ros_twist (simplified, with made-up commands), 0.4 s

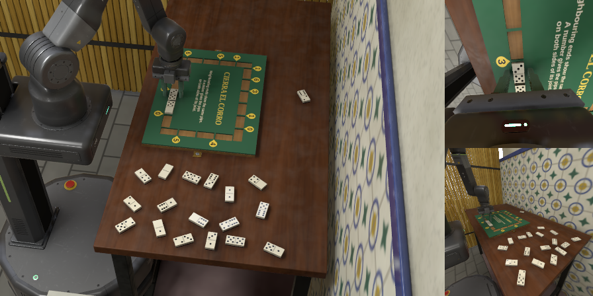R 337 207 30, 0 0 -100, 100 1 0, 38. Base. Camera 659 -1175 1373, -8 66 -75, 99 13 1

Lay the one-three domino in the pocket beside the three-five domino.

twist: {linear: {x: 0.001, y: 0.000, z: 0.028}, angular: {x: 0.00, y: 0.00, z: 0.00}}
gripper: {position: 0.038}
cmd_vel: {linear: {x: 0.000, y: 0.000}, angular: {z: 0.000}}
